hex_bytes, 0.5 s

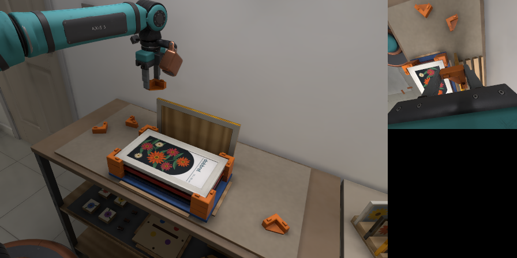R -123 382 823, 0 100 0, 46 0 89, 53. Camera 645, 4 57 82, 100 -8 0

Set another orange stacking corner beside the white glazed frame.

7AA5FCCBF8008008009C3
